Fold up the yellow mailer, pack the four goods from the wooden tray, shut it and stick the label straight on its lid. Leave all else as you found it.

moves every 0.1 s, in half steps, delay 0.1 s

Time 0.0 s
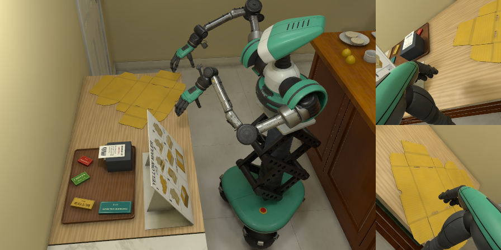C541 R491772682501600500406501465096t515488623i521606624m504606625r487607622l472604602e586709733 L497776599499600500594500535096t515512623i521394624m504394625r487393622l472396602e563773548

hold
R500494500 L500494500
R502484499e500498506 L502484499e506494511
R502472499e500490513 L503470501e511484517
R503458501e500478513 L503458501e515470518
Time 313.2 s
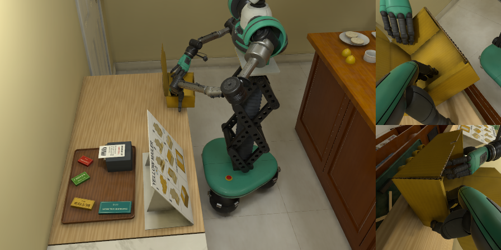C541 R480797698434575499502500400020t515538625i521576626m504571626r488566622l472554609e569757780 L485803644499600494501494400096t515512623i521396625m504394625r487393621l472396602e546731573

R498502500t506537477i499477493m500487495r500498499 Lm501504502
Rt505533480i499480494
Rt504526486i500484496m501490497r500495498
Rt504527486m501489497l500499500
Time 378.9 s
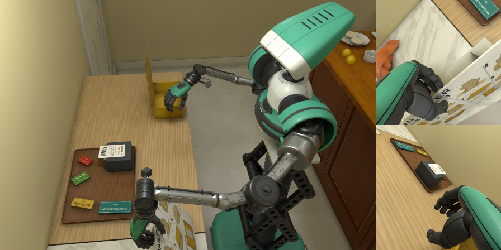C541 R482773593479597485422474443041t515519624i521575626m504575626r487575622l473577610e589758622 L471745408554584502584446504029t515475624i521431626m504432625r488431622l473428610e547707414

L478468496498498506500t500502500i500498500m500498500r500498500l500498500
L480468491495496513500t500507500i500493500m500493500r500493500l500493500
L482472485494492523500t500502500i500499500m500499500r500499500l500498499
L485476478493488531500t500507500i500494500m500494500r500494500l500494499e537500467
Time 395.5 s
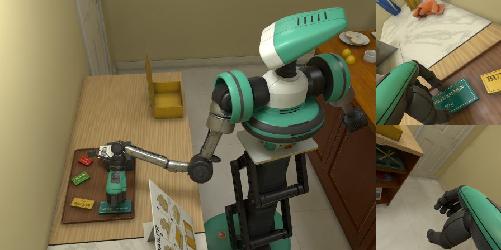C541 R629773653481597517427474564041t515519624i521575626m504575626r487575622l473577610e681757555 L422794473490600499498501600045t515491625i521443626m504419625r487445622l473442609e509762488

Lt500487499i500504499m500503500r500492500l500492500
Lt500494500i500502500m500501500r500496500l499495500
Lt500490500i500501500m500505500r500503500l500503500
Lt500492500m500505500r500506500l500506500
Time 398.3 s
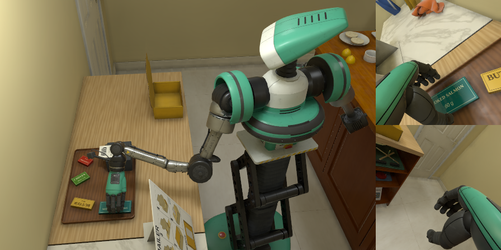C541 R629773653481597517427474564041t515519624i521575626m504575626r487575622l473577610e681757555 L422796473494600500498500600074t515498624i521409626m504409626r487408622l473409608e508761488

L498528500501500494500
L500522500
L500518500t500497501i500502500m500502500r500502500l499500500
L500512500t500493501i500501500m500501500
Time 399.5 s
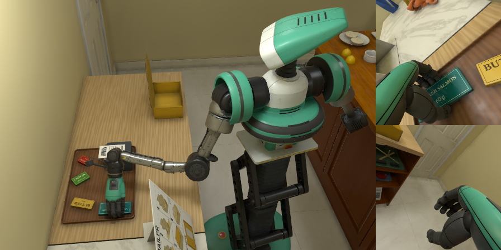C541 R629773653481597517427474564041t515519624i521575626m504575626r487575622l473577610e681757555 L422805473500600500498500600053t516483624i521415626m504415625r487415622l473416611e506761490

Lt501475494l500502499
Lr501503499
Lm500510499
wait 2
L500494500
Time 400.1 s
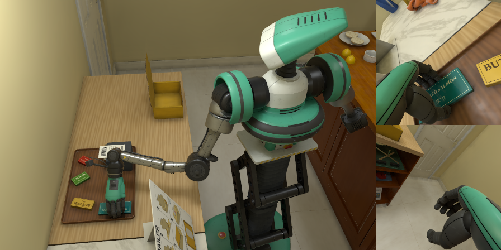C541 R629773653481597517427474564041t515519624i521575626m504575626r487575622l473577610e681757555 L422805473500600500498500600053t516484625i521417626m504417625r488417621l473421609e506761490

L500486500
L502474501499500504500
L503464505498500511500
L508448506497500515500e520502487
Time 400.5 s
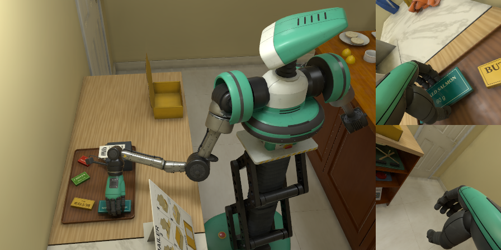C541 R629773653481597517427475564041t515519624i521575626m504575626r487575622l473577610e681757555 L422801474498600500498500600053t516484625i521417626m504417626r488417621l473421609e506761489

L508440508498500517500e520502487
L506458507499500513500e513502493
hold
hold
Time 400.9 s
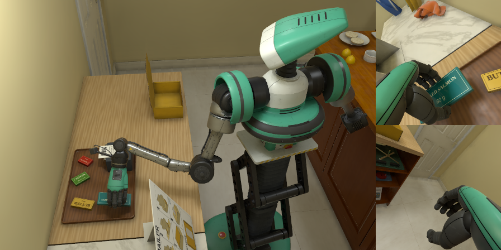C541 R629773653481597517427474564041t515519624i521575626m504575626r487575622l473577610e681757555 L423791475488599499497501600053t516484625i521417626m504417626r488417621l473421609e510762488

hold
hold
L498488533502514501500
L493476565505530505500
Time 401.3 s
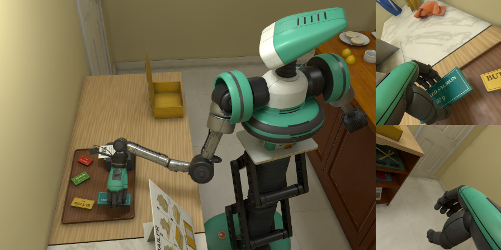C541 R629773653481597517427474564041t515519624i521575626m504575626r487575622l473577610e681758555 L423792475488599499498501600053t516484625i521416626m504417626r488417621l473421609e510762487

L493470582506538507500
L493470582506538507500e508502498
L493472580506538507500e503500497
L490472579506538507500
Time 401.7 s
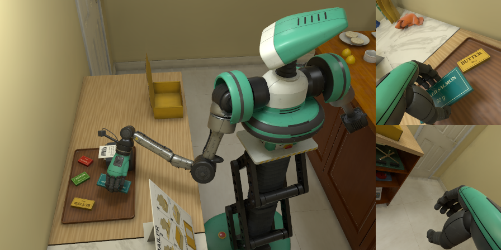C541 R629773653481597517427475564041t515519624i521575626m504575626r487575622l473577610e681758555 L421785493484598507525498597053t516484625i521417626m504417626r488417621l473421609e512763488

L491472580506538507500
L491470580507538504500
L493472580505538505500e490496500
L499474581504536507500e493496498
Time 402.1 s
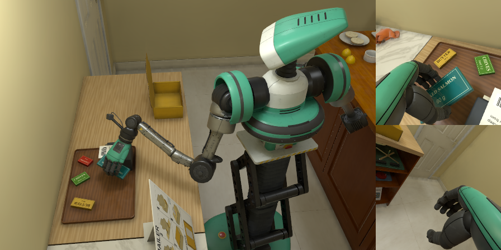C541 R629773653481597517427474564041t515519624i521575626m504575626r487575622l473577610e681758555 L419779510483597516551495586053t516484625i521416626m504417626r488418621l473421609e511763489

L513480579500534508500e503498495
L529486577494534510500e510500491
L544494578486534512500
L552498580484532512500
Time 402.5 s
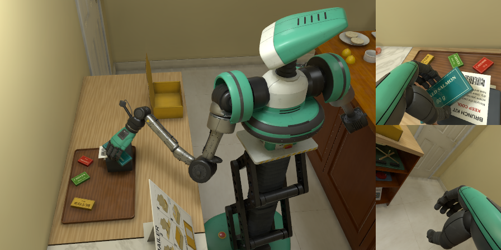C541 R629773653481597517427475564041t515519624i521575626m504575626r487575622l473577610e681757555 L422776527481597517572502570053t516484625i521416626m504417626r488418621l473421609e511762488

L554498580484532512500
L554498580482532512500e499494488
L554500578482532512500e491492490
L554500578484532512500t500473494m501510498r499502500e485492496
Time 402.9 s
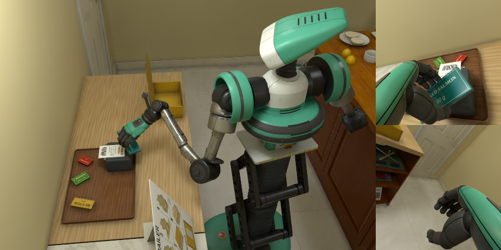C541 R629773653481597517427474564041t515519624i521575626m504575626r487575622l473577610e681757555 L434775544475596509585518550053t516484625i521417626m504417626r488418621l473421609e513762485

L554498578484532512500
L556498577482532512500
L556498579484532510500
L554498580485532508500e469498524
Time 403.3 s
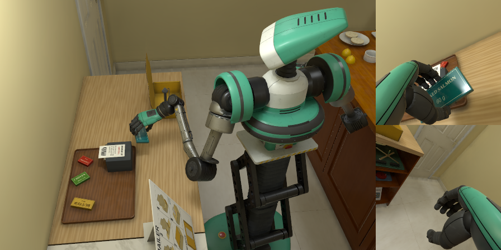C541 R629773653481597517427474564041t515519624i521575626m504575626r487575622l473577610e681758555 L445775561467594504592531526053t515484625i521417626m504417626r487418621l473421609e509761486

L552494580488532503500
L550488580493532496500
L549482583499532488500
L549478583502532481500
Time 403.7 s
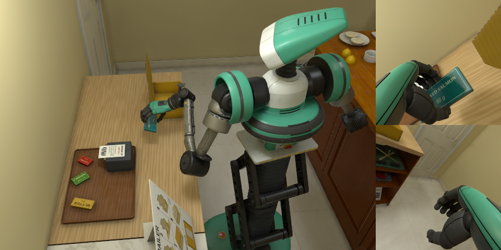C541 R629773653481597517427475564041t515519624i521575626m504575626r487575622l473577610e681757555 L456773578467594505594533502053t515484625i521417626m504417626r487418621l473421609e503761493

L549476583501532479500e484508561
L547474585503532479500e483504566
L548474587503534479500
L545478586503532479500
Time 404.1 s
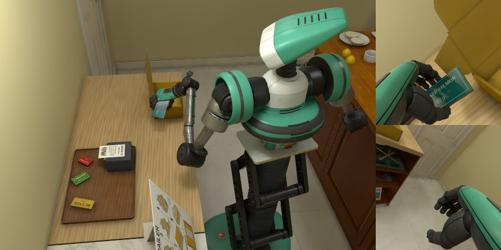C541 R629773653481597517427474564041t515519624i521575626m504575626r487575622l473577610e681757555 L467768596483598511596519479053t515484625i521417626m504417626r487418621l473421609e500763506

L539486585502524481500
L529498588500512484500
L511520588497492488500
L495538590494476491500
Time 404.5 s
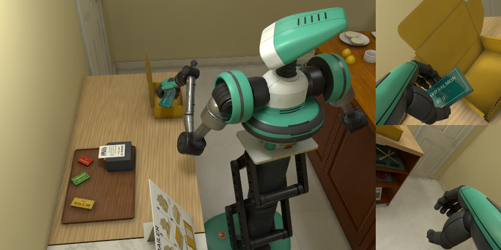C541 R629773653481597517427474564041t515519624i521575626m504575626r487575622l473577610e681757555 L475767615496599513594508466053t515484625i521417626m504417626r487418621l473421609e500763523

L485548590492466494500
L482552589493464496500
L482554587493464496500t502473493i499516498
L485554582493464496500
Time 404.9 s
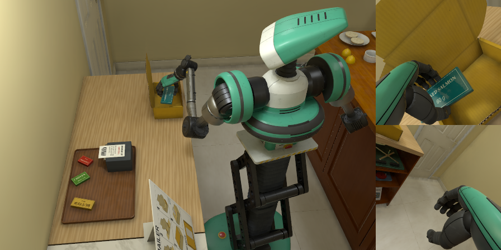C541 R629773653481597517427475564041t515519624i521575626m504575626r487575622l473577610e681757555 L472777633499600505599502489053t515484625i521417626m504417626r487418621l473421609e504760545

L489556564493472498500
L492562545496480499500
L495566524
L498566507
